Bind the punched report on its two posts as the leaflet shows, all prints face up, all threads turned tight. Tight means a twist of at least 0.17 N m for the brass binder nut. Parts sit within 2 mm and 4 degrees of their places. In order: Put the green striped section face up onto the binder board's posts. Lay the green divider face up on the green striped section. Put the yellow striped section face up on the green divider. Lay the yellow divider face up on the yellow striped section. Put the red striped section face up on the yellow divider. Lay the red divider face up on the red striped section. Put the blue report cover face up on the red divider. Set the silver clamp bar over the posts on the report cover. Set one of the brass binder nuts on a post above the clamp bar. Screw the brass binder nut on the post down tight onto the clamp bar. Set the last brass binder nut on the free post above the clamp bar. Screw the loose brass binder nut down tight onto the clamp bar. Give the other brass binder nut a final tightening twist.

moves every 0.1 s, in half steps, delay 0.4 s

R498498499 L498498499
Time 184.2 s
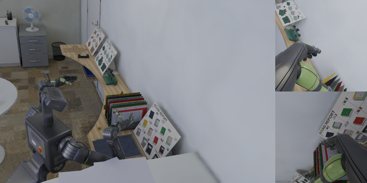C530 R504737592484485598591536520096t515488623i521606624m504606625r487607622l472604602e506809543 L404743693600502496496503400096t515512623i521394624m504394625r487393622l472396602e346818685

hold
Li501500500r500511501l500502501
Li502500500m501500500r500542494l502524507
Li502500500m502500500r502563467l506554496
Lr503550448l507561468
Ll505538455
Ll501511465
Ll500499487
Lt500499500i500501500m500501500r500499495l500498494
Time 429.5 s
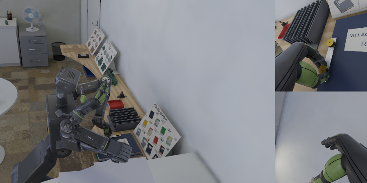C530 R465651518505444583590466472096t515488623i521606624m504606625r487607622l472604602e504726492 L478817628500600500451500413015t517469624i523439625m506438625r490457556l478458551e466729669

L498498504502554501500
L497498503502554501500t494476491e472488533
L496498505500554500500e458506554
L496498505500550500500e452518562
L496498505501532498500
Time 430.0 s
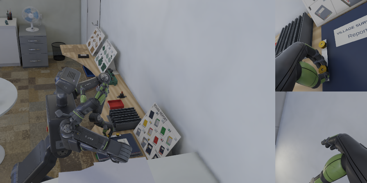C530 R465651518505444583590466472096t515488623i521606624m504606625r487607622l472604602e504726492 L478817628500600500419500441015t518469624i523439625m506439625r490457556l478458551e462725674

hold
Lt491477491i499513495
hold
L499498502500504500500e494500508
L498498504500522500500t490477491i498510496e472512529
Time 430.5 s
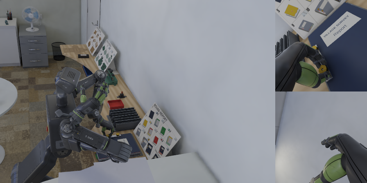C530 R465651518505444583590466472096t515488623i521606624m504606625r487607622l472604602e504726492 L477817628500600500403500476015t519468624i523438626m506438625r490457556l478458551e453726685

L497498503500538500500e453518547
L498498504500530500500
Lt489477491
hold
hold
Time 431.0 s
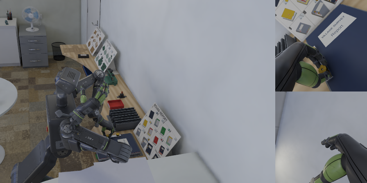C530 R465651518505444583590466472096t515488623i521606624m504606625r487607622l472604602e504726492 L477817628500600500401500486013t519468624i525440625m506438625r490457556l478458551e451727688

L499498502t496483494i498508497m500509496
Lt497494498i499502499m500503499
Lt500501500i500499500m500499500
Lt499503500i500497500m500496500
Lt498505500i500495500m500494500
Lt496510500i500489500m501490500r500502504l500502503
Lt496509500i499491500m501493500r500501504
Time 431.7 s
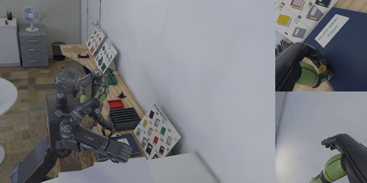C530 R465651518505444583590466472096t515488623i521606624m504606625r487607622l472604602e504726492 L477817628500600500400500495014t520468624i525439625m505438625r490457556l478458551e446728692

Lt497505500i499495500r500502507l501502506
Lt498501500l501500504
Lr500500503l500500502
Lr500500502l500500502
Lr500500502
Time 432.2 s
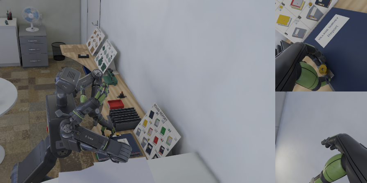C530 R465651518505444583590466472096t515488623i521606624m504606625r487607622l472604602e504726492 L477817628500600500400500495034t517478624i525429625m506428626r490459559l478460553e446728692

hold
Lr500500501l500500501
hold
L497498501500494500500e501510503
L500498500500464500500r500500501l501501501e518544495
L499500502498432499500
L497500501498418499500
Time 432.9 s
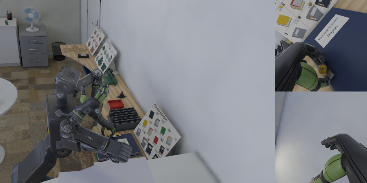C530 R465651518505444583590466472096t515488623i521606624m504606625r487607622l472604602e504726492 L477817628500600500400500495036t515479624i524428625m506427625r490459565l478460559e446728692

L500498500501416498500e560532439
L501498498500416500500e555516435
Re501498503 L498498499500422500500e548496438
L497498501501450498500
hold
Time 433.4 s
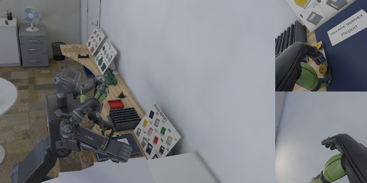C530 R465651518505444583590466472096t515488623i521606624m504606625r487607622l472604602e504726492 L478817628500600499415500447036t515479624i524428625m506427625r490459566l479461560e453738687

hold
hold
Lt500497500i499503501m500503500
L497498501500502500500t500494499i499501500m500503499r500500499l500500499
Lt500496500i500504500m500505500r499500500l500499500
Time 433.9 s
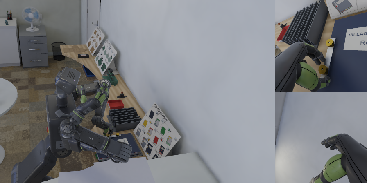C530 R465651518505444583590466472096t515488623i521606624m504606625r487607622l472604602e504726492 L478817628500600500448500415036t515479624i524428625m506427625r490459566l479461560e463740676

Lt500496500i500506500m500505500
Li500504500
Lt500497500i500505500m500505500
Lt500496500i500505500m500505500r501500500l500501500
Li500505500m500505500
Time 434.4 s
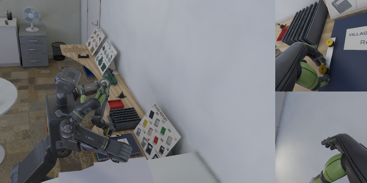C530 R465651518505444583590466472096t515488623i521606624m504606625r487607622l472604602e504726492 L478817628500600500447500415028t515475624i524431625m506431625r490460566l479461559e463740676

Lt499500500i500501500m500501500
Lt501490497i499505498m500505497r500500498l500500499
Lt502481494i498509497m499509496r500500497l501500497
L497498501500504500500t503475491i498512496m499512495
L497498501500524500500r500500497l501499497
L497498501500544500500i498513495r500500497l501499497
L497498501500552500500e482470520
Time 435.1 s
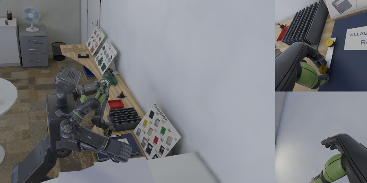C530 R465651518505444583590466472096t515488623i521606624m504606625r487607622l472604602e504726492 L478817628500600500447500415018t515471624i524437626m506438625r490459566l478461559e463739676

L499498502500554500500t501477491r499500497l500500498
L500498500500554500500
L498496499500554500500t496477492r500499497l500500498
L498496499500554500500
L499496497500550500500t491479492i498515495r500499498l500499498e456494544
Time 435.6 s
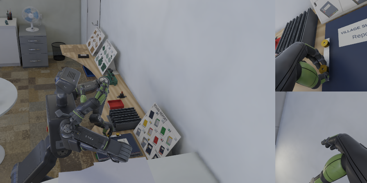C530 R465651518505444583590466472096t515488623i521606624m504606625r487607622l472604602e504726492 L477817628500600500426500433015t518469624i523438625m505440625r491460561l479460555e460735679

L499496497500532500500
Lt487480492i498516495r499499498
hold
Lt485480492r500499499l500499499
L498498499500500500500
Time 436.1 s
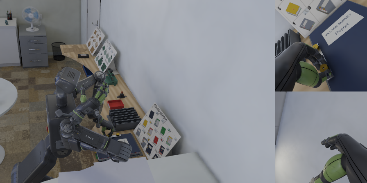C530 R465651518505444583590466472096t515488623i521606624m504606625r487607622l472604602e504726492 L477817628500600501403500477012t525466623i523436625m505442624r490459558l479460552e451730689

Lt484480491m501507496r500499500
hold
hold
L497498501500500500500
hold
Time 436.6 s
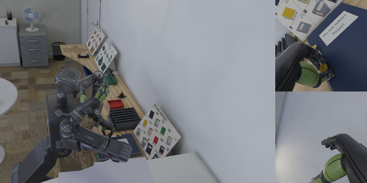C530 R465651518505444583590466472096t515488623i521606624m504606625r487607622l472604602e504726492 L477817628500600501402500482012t523467623i523436626m504442624r490458556l478458551e449730690

hold
hold
Lt490480492i499515495m501507496
Lt494490497i500507498m501503498
Lt500501500i499500500m500499500
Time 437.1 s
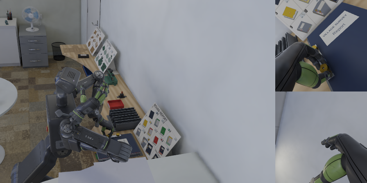C530 R465651518505444583590466472096t515488623i521606624m504606625r487607622l472604602e504726492 L477817628500600501402500480014t520468624i523436626m505442624r490457556l478458551e449730690

Lt500502500i499498500m500498500
Lt499504500i499496500m499495500
Lt497510500i500492499m500487500r500501502l500501502
Lt495510500i500492499m501485500r500503504l500501503
Lt496506501i501496500m502490501r500502506l501502506
Lt497501501m501498501r500500504l500500504
Li500502500r500500503l500500502
Lt499499500m500502500r500500502l500500502
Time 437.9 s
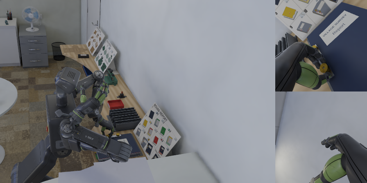C530 R465651518505444583590466472096t515488623i521606624m504606625r487607622l472604602e504726492 L477817628500600501402500481025t520473624i523431626m504435624r490457557l478459551e449730690

Li500501500r500500502
Lr500500502
Lt499501500i500499500m500499500r500500502l501500501
L498486499t499502500i500498500l501500501e494496508
L499466497498500499500i500499500e482496516
L512462503498484499500t500502500i500499500m500499500l500501501e491494509
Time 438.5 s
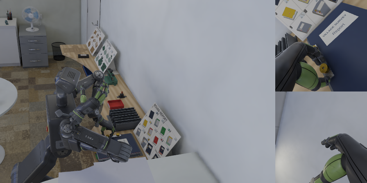C530 R465651518505444583590466472096t515488623i521606624m504606625r487607622l472604602e504726492 L477817628500600501402500481035t516478625i524428625m506428625r490459564l478460558e449730690

L527476512500460500500
L541488516500442500500
L545496516500436500500
L545498518500434500500
L543498517501436498500
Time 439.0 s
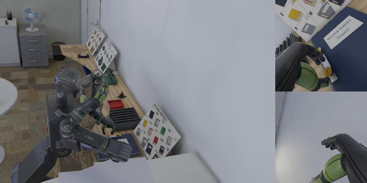C530 R465651518505444583590466472096t515488623i521606624m504606625r487607622l472604602e504726492 L479811629500600500404500472039t515480625i524426625m506426625r490459566l479461559e447729691

L537502515501442498500
L531506514499452497500
L519514511498470499500
L506520505500488500500t500499500i500501500m500501500
L499522502
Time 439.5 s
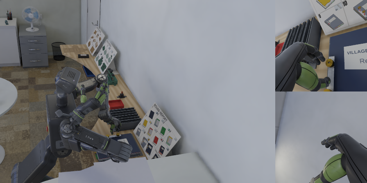C530 R465651518505444583590466472096t515488623i521606624m504606625r487607622l472604602e504726492 L492811633500600500437500422039t515481625i524426625m506426625r490459566l478461559e457733683

L497520501
L497514501t500499500
hold
hold
Lt500498500i500501500m500501500
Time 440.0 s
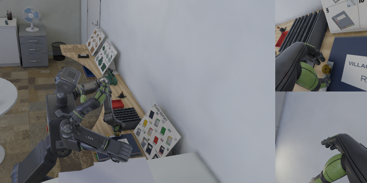C530 R465651518505444583590466472096t515488623i521606624m504606625r487607622l472604602e504726492 L496816635500600500453500412038t515480625i524427625m506427625r490459566l478461559e460738679

L500498500t500496500
L501496498t500490498i500505499m500505499r500500498l501499498
L501496498500502500500t500495500i500505500m500505500r500500501l501500500
Lt500497500l500500501
Lt500499501i500503501m500504501
Lt500497500i500504500m500505500
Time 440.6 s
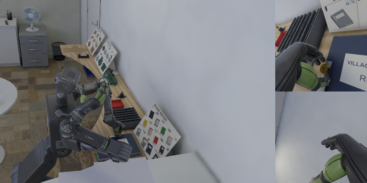C530 R465651518505444583590466472096t515488623i521606624m504606625r487607622l472604602e504726492 L496817635500600500453500412033t515477625i524428625m506428625r490459566l478461559e461739679

Lt500496500i500505500m500505500
Lt500496500i500506500m500506500
Lt500501500i500501500m500505500
Lt500495499i500503499m500502499r500500499
L497500501t501484495i499507497m500505496r500500497l501500498
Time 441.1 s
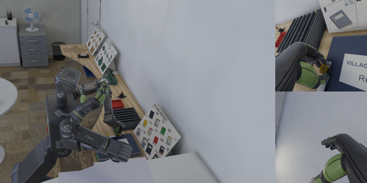C530 R465651518505444583590466472096t515488623i521606624m504606625r487607622l472604602e504726492 L496817635500600500452500412020t515471624i524435625m506436625r490459566l478461560e461739678

Lt502476491i498511496m500509495
Lt502478492r500500497l501500497
L497498501500504500500i498511496r500500497
L497498503500524500500t503479492m500510496r500500497l501500497
L498498504500546500500t503478492i498512496r500500497
L498498504500556500500i498513496r500500497l500500498
L499498502500558500500t500476491i498514496m499509496l500500498
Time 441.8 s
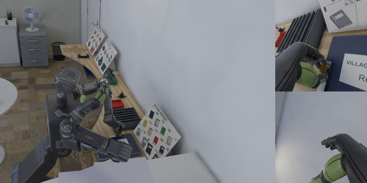C530 R465651518505444583590466472096t515488623i521606624m504606625r487607622l472604602e504726492 L496817635500600500452500412015t515468624i524437625m506439625r490459564l479461558e461739678

L499498502500558500500r500499497l500500498
L499498502500558500500t497476491l500499498e463478534
L499498502500558500500m500507497
L499498502500554500500
L499498502498534499500t494476491i498516495r499499499l500499499
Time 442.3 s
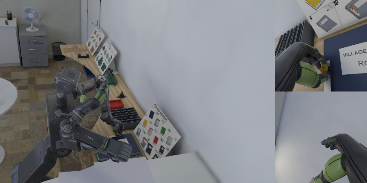C530 R465651518505444583590466472096t515488623i521606624m504606625r487607622l472604602e504726492 L496817635500600500422500438015t519468624i523436625m506441624r490460559l479461554e455735685

L499498502498512499500
Lt490477491m501505498l500499499
hold
Lt493483494i499512496m500504498r500499499
Lt497494498i499504499m500501499r500499500
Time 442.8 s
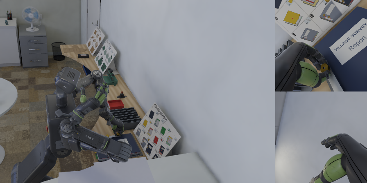C530 R465651518505444583590466472096t515488623i521606624m504606625r487607622l472604602e504726492 L496817635500600500402500481013t522467624i524435626m505443624r490459557l479460552e446731693

Lt500501500i500499500m500499500r500501500
Lt500503500i499497500m500497500r500501500
Lt500504500i500495500m500494500
Lt495510500i500491500m500486501r500501504l500501501
Lt494509500i500495500m501485501l501502505
Lt494506500m501492500r500501507l500501504
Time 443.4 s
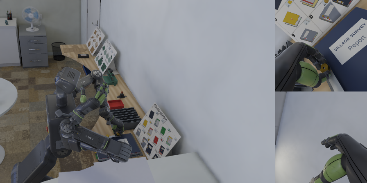C530 R465651518505444583590466472096t515488623i521606624m504606625r487607622l472604602e504726492 L496817635500600500402500481015t523469624i524435626m505442624r490458556l478459551e446731693

Lt496501500m501498500l500501503
Lt498500500r500500504l500499503
Lr500500502
Lr500500502l500500503
hold
